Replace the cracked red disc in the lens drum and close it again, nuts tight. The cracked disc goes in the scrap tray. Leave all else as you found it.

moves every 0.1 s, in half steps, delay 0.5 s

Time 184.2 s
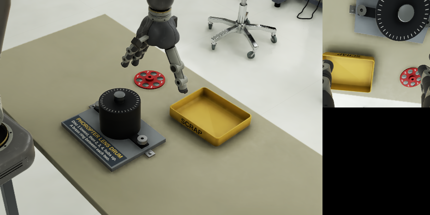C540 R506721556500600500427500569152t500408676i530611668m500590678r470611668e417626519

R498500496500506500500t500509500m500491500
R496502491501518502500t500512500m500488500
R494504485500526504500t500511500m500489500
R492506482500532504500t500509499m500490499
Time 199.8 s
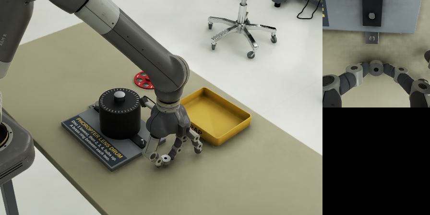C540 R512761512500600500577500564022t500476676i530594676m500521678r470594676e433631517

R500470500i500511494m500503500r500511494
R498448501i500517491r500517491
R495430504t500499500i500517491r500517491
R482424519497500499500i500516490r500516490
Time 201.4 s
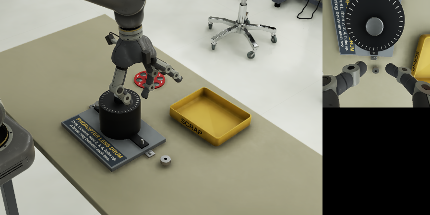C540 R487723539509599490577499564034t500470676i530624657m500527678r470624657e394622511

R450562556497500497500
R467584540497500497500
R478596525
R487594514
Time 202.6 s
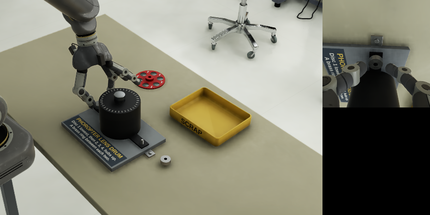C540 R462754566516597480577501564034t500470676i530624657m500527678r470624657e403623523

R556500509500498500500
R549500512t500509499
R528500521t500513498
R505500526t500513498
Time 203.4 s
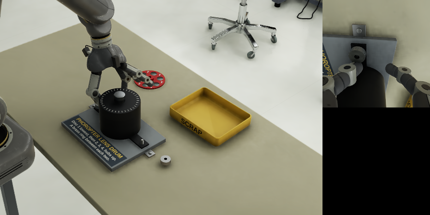C540 R474755569516597480576501565037t500467677i530624657m500527678r470624657e410625527

R457502497t500490503
R471504484t500486504
R494502476t500486504
R514500472t500487503
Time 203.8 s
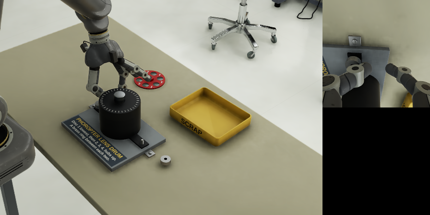C540 R468755575517597480576500565022t500482673i530624657m500527678r470624657e409625528

R534502472t500491502
R552504474
R555502487t500503500
R546500502t500510499
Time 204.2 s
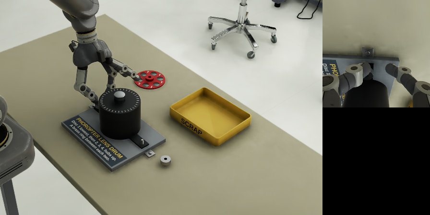C540 R462755573517597480576500565031t500473675i530624657m500527678r470624657e405624526

R527500517t500513498
R506500524t500514498
R482500529t500512497
R462500529t500509498
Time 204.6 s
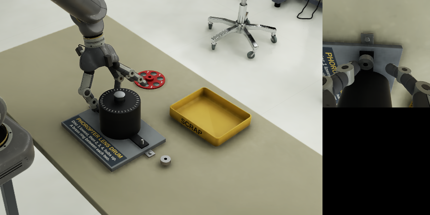C540 R470755567516597480577501564047t500457678i530624657m500527678r470624657e408624526

R447500525t500502499
R445502513t500495502
R456504495t500490503
R471502484t500487504
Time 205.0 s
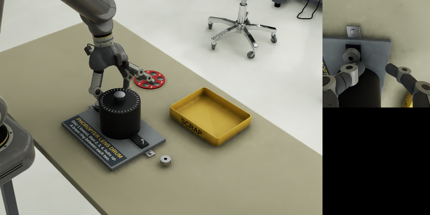C540 R473755571517597480576500565031t500473675i530624657m500527678r470624657e410625528

R494502476t500487504
R516502471t500488503
R536500472t500491502
R552502474
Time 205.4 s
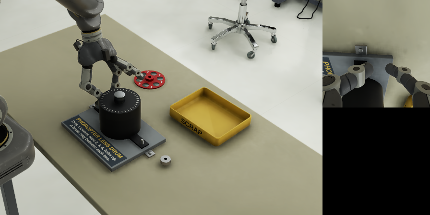C540 R463755575517597480576500565024t500480673i530624657m500527678r470624657e407624527

R555502487t500504500
R545500505t500510499
R527498517t500513498
R506500524t500514498
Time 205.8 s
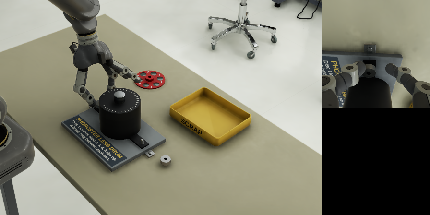C540 R464755570516597480577500564043t500461677i530624657m500527678r470624657e406624525

R483500531t500514497
R460500534t500511498
R445502528t500503499
R442502512t500495501
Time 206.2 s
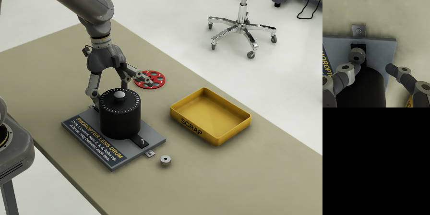C540 R474755568516597480576501565043t500461678i530624657m500527678r470624657e410625527

R456504495t500491503
R473502483t500487504
R496502476t500487504
R517500473t500488503
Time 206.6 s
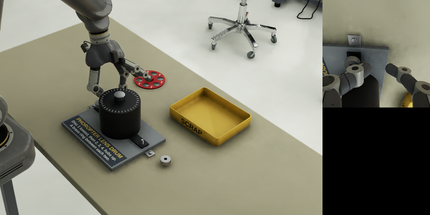C540 R468754575517597480576500565022t500482673i530624657m500527678r470624657e409625528

R536500472t500491502
R552502474
R555502487t500505499
R547500504t500510498
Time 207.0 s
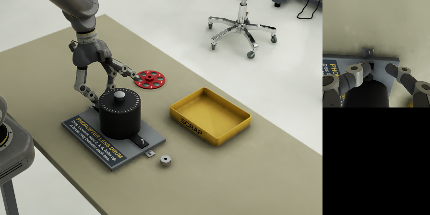C540 R462755573517597480576500565030t500474675i530624657m500527678r470624657e405624526

R527498517t500513498
R505498526t500514497
R481498532t500514497
R460502534t500510498
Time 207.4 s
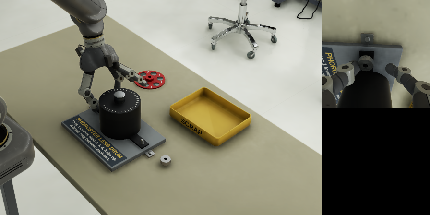C540 R470755567516597480577501564046t500458678i530624657m500527678r470624657e408624526

R445504528t500502500
R442504512t500494502
R456502495t500490504
R471502482t500487504
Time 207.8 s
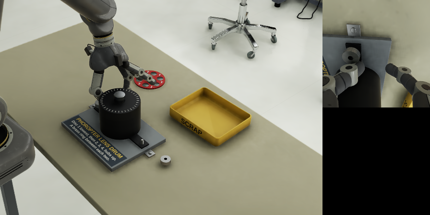C540 R474754571517597480576500565030t500474674i530624657m500527678r470624657e410625528

R493502475t500487504
R516500471t500489503
R534500472
R551502476
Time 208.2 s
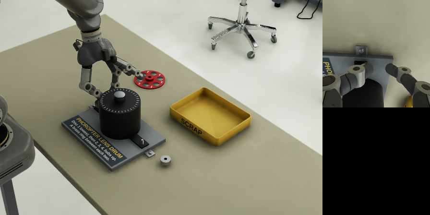C540 R463755575517597480576500565024t500480673i530624657m500527678r470624657e407624527

R554502490t500503499
R548500506t500508498
R528500521t500510498
R505500528t500511498
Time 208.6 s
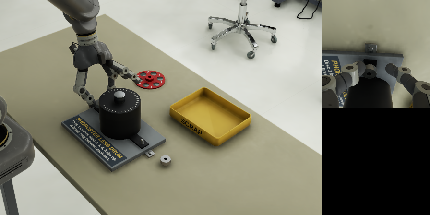C540 R464755569516597480577500564041t500463678i530624657m500527678r470624657e405624525

R484500529t500508498
R464500528t500506499
R445502528
R435506517
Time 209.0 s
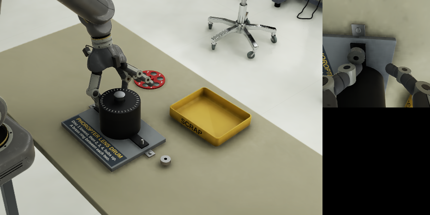C540 R474755569516597480576501565039t500465677i530624657m500527678r470624657e410625527

R453504496t500492502
R472502481t500491502
R494500476t500493502
R511498474503502501500t500496501
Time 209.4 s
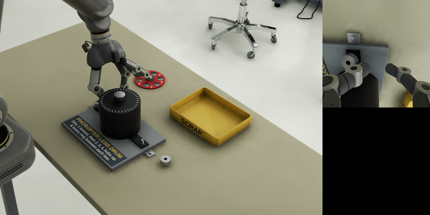C540 R468754575516597480576501565024t500480673i530624657m500527678r470624657e409625528

R508500468510500509500
R499500468517500514500
R498500479513500510500t500501500
R500498496504500505500
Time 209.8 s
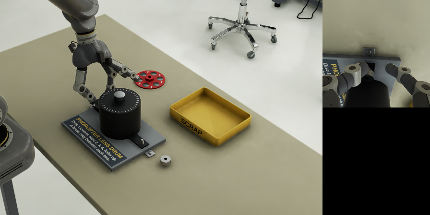C540 R462755572517597480576500565033t500472675i530624657m500527678r470624657e405624525

hold
hold
R500502496513500510500t500505500m500495500
R502502495523500518500
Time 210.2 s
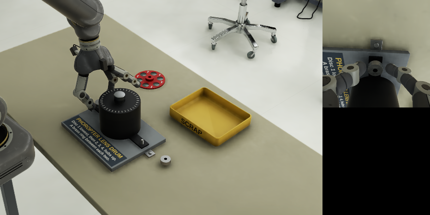C540 R462755566510599489576499565035t500469676i530624657m500527678r470624657e402623520

R505500496516500513500t500505500m500495500
Rt500505500m500494500
Rt500502500m500494500
Rt500503499m500495498r500499501
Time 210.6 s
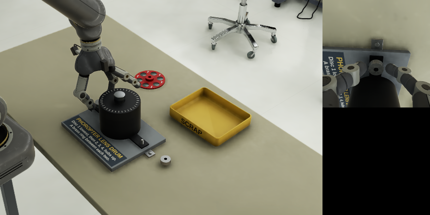C540 R462755566506600493576500565033t500470676i530624657m500527678r470624657e402623520

R500496500t500507497i500494505m500489495r500496504
R498492501t500512496i500493506m500483493r500493506
R498486501i500493506m500483493r500492506
R500478500t500512496i500492506m500482494r500492506
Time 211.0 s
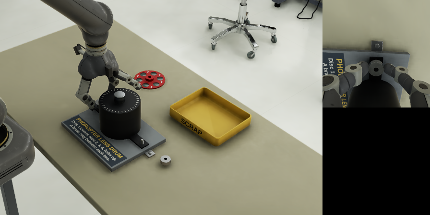C540 R462755566500600500576500565024t500475676i530624657m500522679r470624657e402623519

R496468506i500492506r500492506
R490466517i500492506r500492505
R478478535i500492505r500492505
R467498551i500492505r500492505
